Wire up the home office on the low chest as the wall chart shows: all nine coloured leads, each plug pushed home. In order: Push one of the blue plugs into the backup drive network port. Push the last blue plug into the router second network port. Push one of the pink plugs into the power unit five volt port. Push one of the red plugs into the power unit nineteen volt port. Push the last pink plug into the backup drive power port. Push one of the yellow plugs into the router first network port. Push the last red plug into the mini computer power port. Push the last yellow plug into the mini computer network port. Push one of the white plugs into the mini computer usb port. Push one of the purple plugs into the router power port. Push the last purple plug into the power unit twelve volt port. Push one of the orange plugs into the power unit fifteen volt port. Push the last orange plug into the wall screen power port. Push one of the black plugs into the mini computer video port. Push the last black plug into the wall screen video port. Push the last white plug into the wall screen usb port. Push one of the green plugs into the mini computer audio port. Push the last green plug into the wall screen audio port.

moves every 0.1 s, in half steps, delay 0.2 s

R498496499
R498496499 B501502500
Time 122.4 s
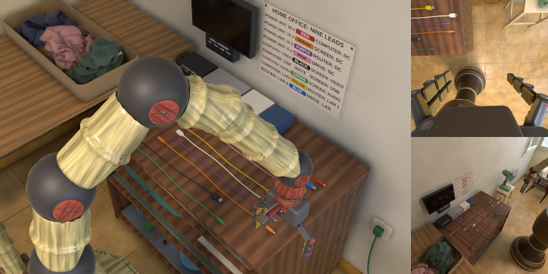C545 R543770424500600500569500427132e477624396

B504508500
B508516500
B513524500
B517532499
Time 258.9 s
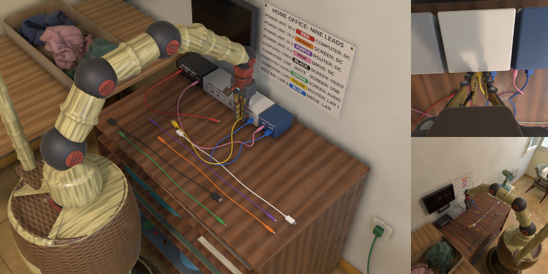C545 R529833608500600500568500426014e463705550

hold
hold
hold
hold
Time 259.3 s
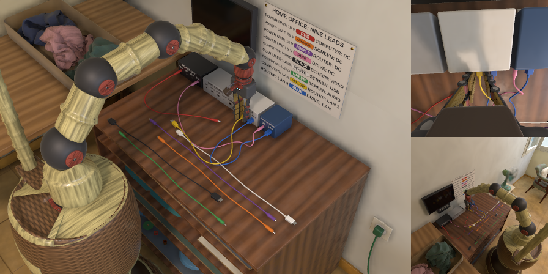C545 R529833608500600500568500426021e463704550

R499480497
R497462497500502500523
R488442497500512500500
R477442497500524500500
R469458502500538500500
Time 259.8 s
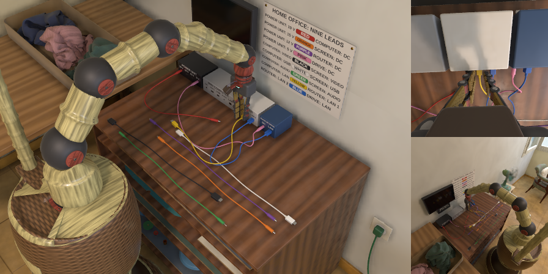C545 R528827608500600500565500424021e462700549

R461484501500550500500
R455500503499558502500
R456500506500560500500
R456498506500562500500
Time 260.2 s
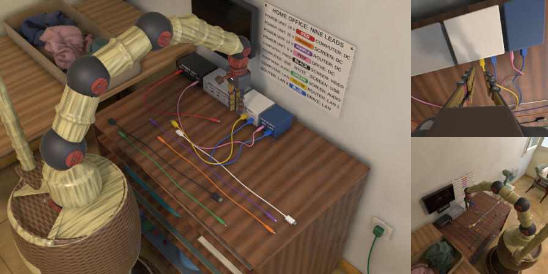C545 R522822608501600500542500409032e457695548

R455498503500562500500
R453500504500562500500
R452504506500558500500
R448522504502548501500
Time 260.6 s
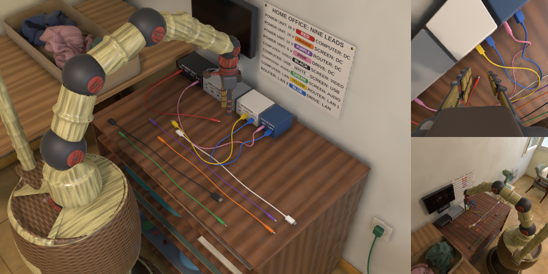C545 R512822610501600500495500400044e452692549

R446538504502536501500
R455542503499520502500
R471530503
R485516500
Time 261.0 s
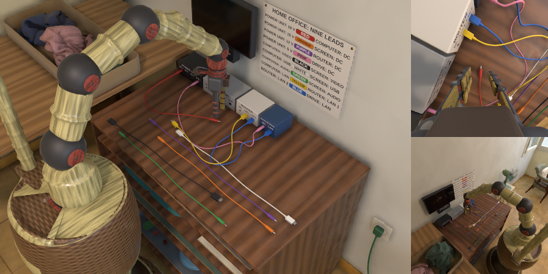C545 R503828612500600500469500405044e448692551

hold
R501496498503500499500
hold
hold
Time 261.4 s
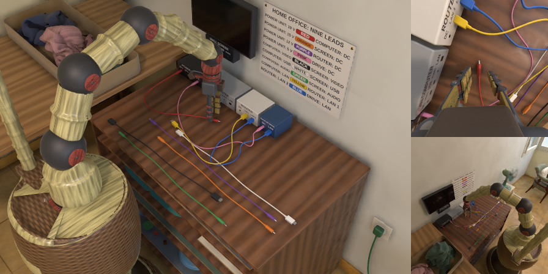C545 R500832612500600499468499405044e448693552

hold
R499500497500504500477
R499504497500508500500
R501508498500508500500
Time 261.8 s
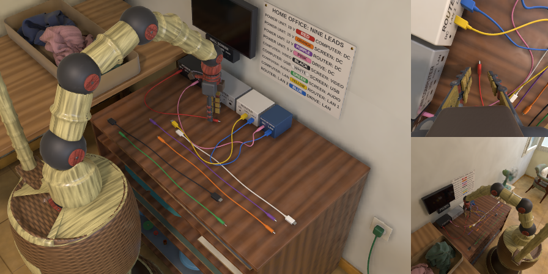C545 R500832612500600500466500406044e448693552

R501510498500508500500
R501514498
R499518497
R499518497
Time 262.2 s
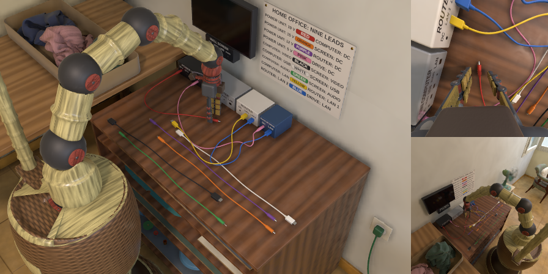C545 R500835612500600500462500407033e449695552

R499514497
R501506498
hold
R499500497502500501488
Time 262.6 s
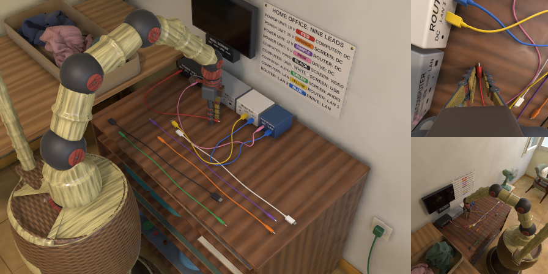C545 R500838612500600500462500407020e450697553

Re501518503
hold
hold
hold
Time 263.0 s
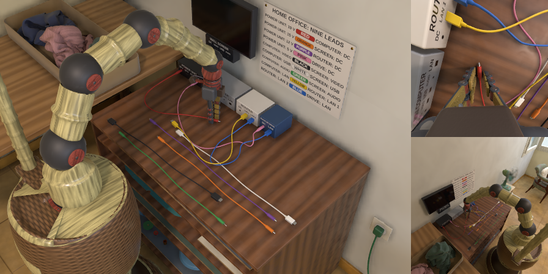C545 R500838612500600501462501407011e449698553

hold
hold
R500498496500500500497
hold
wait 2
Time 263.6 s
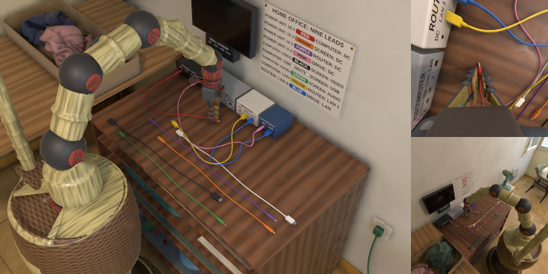C545 R500838612500600500462500407010e449698553

hold
hold
R498480499
R496460505500494500495
R488436519500480500500
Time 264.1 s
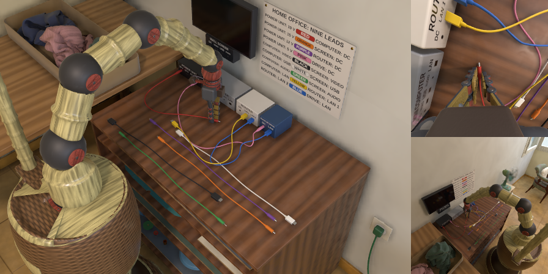C545 R500838612500600500462500407010e449697553

R476426531499462502500
R466428544499448502500
R461440553500442500500
R460462555500438500500
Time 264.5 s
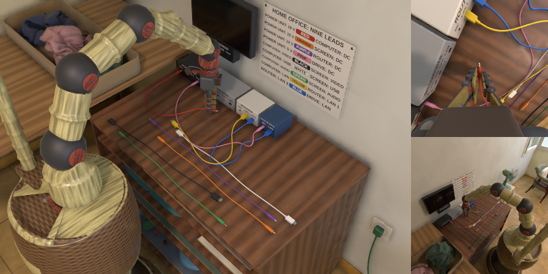C545 R496824618500600500485500401009e444691552

R460482555500438500500
R461494553501438503500
R461498553501438503500
R461500551502440501500
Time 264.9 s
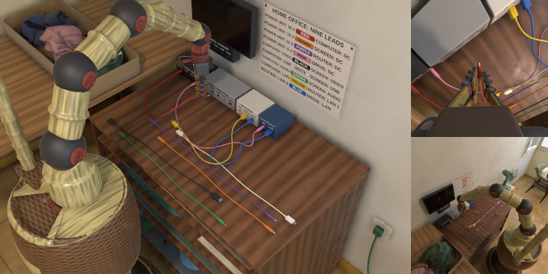C545 R487820630500600500528500404009e440691557

R464502550502444501500
R480522544502456501500
R496544540502470501500
R512556529500486500500
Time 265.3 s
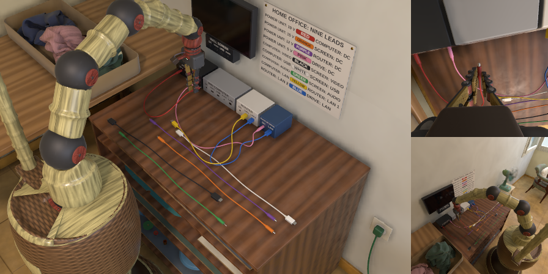C545 R481822641500600500563500422009e437695564

R519548523
R518528514503500499500
R515510511
R512496507
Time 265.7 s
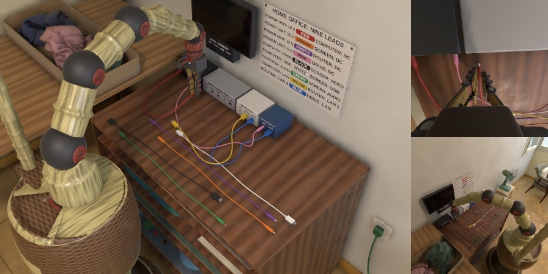C545 R483832646499600499568500426009e440705569

R507496503
hold
R502496501
hold
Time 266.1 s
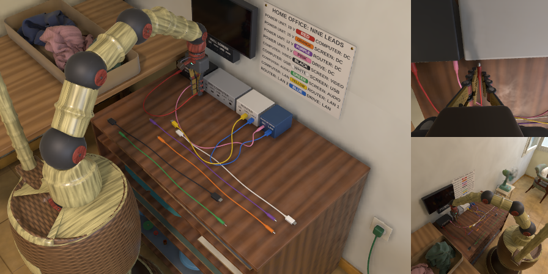C545 R485832648500600500568500426009e441706570

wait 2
R501496498
R503496503
R504496506
R506496507
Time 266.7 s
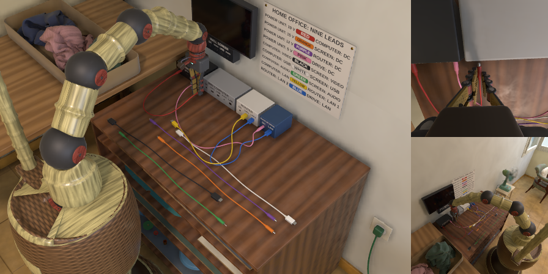C545 R486832648500600500568500426009e441707570

R507498505
R508496506
R508494506
R508494506
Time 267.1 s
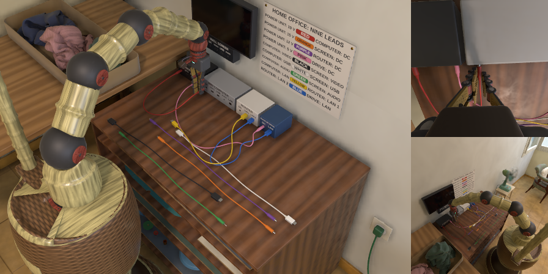C545 R487833650500600500568500426009e442708571

R508494506
R510494508
R511494509
R512492512
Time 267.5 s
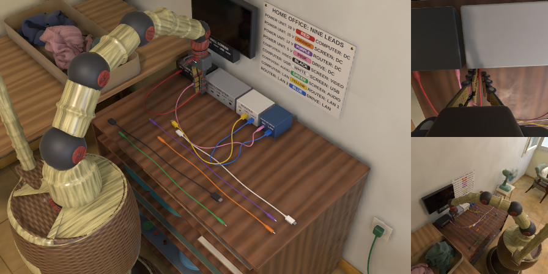C545 R488832651499600499567500426009e443710572

R512492512
hold
hold
R505494504
